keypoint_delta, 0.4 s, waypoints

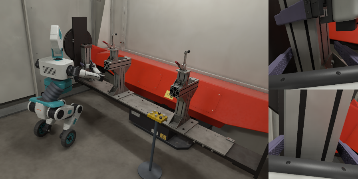R -598 822 2627, -59 0 80, 80 0 59, 128. L -582 915 2570, 25 -2 97, 97 0 -25, 128. Base. Camera 1043, 3 41 91, 100 -7 0

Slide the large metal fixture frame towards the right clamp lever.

R535499513511495525526498502 L519497496518500479527500507 B500500500
